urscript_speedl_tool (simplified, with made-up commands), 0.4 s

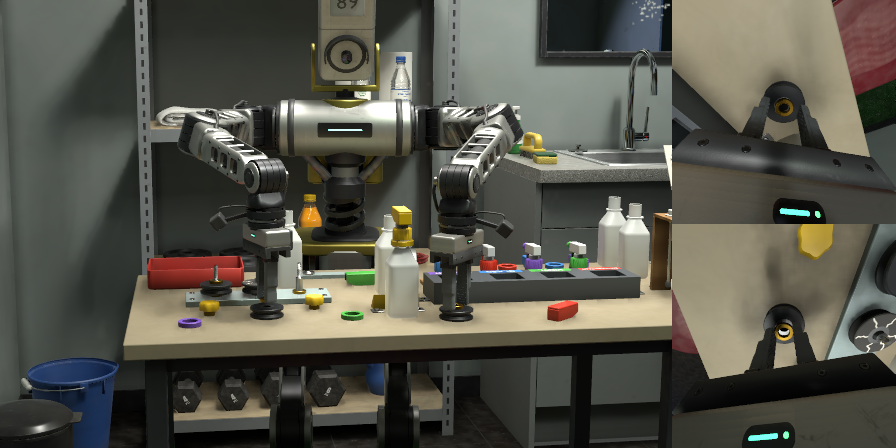R -122 423 1865, 0 100 0, -43 0 90, 24. L 210 431 1850, 0 100 0, -57 0 -82, 40. Base. Camera 464, 0 16 99, 100 0 0

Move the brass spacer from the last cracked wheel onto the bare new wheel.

right: speedl(in_tool([0.001, 0.001, 0.017, 0.00, 0.00, 0.00]), a=5)
right: rq_move(161)
left: speedl(in_tool([0.000, 0.000, 0.000, 0.00, 0.00, 0.00]), a=5)
left: rq_move(163)
set_base([0.000, 0.000, 0.000])
